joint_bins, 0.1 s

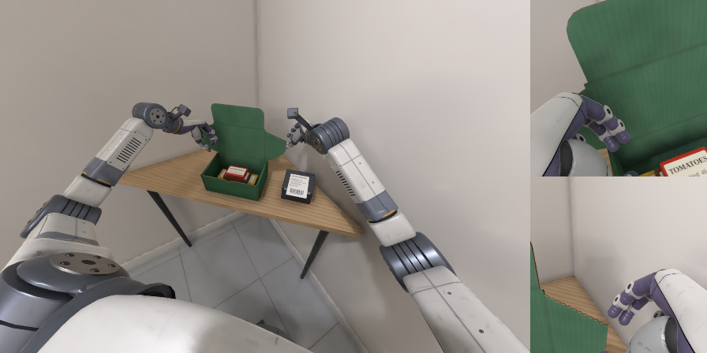R joints 58 -1 -47 82 22 -65 62, 664 152 229, 17 57 -81, 97 3 23, 35, tips 15 21 124, 23 71 125, 7 71 125, -10 40 66, -22 39 59. L joints 23 62 -3 94 74 -67 22, 579 442 191, 12 -39 -91, -99 -15 -7, 29, tips 15 -24 125, 24 -69 126, 6 -68 126, -10 -40 66, -22 -39 60. Torso joints 677. Base. Head 22 45. Camera 125 31 591, 65 26 -71, 37 -93 0

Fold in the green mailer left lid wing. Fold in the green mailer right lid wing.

129 127 128 124 128 131 130 74 128 126 128 128 127 128 128 128 128 128 128 128 128 128 128 136 127 131 110 138 125 116 50 128 122 127 128 131 128 128 130 127 128 128 126 129 128 126 128 128 128 128 128 128
